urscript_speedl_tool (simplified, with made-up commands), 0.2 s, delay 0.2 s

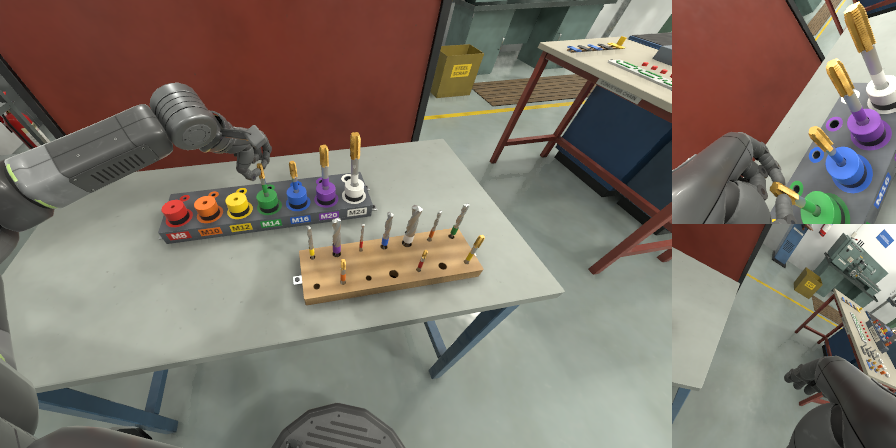R 556 175 139, 0 100 0, 18 0 98, 96, tips 15 -12 123, 21 106 124, 4 106 125, -13 107 122, -28 104 102. L -173 386 494, 2 100 7, -32 7 -94, 1, tips 17 -37 104, 18 -61 107, 7 -45 63, -10 -43 56, -22 -41 51. Base. Head 11 46. Camera 529, -1 75 66, 100 1 0

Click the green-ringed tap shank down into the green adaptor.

right: speedl(in_tool([0.001, 0.002, 0.001, 0.01, 0.00, 0.00]), a=5)
right: rq_move(0)
right: set_thumb([0.000, 0.000, 0.000])
right: set_index([0.000, 0.000, 0.000])
right: set_middle([0.000, 0.000, 0.000])
right: set_ring([0.000, 0.000, 0.000])
right: set_little([0.000, 0.000, 0.000])
left: speedl(in_tool([-0.003, -0.002, -0.007, 0.00, 0.00, 0.00]), a=5)
left: rq_move(254)
left: set_thumb([0.000, 0.000, 0.000])
left: set_index([0.000, 0.000, 0.000])
left: set_middle([0.000, 0.000, 0.000])
left: set_ring([0.000, 0.000, 0.000])
left: set_little([0.000, 0.000, 0.000])
set_base([0.000, 0.000, 0.00])
set_head([0.00, 0.00])
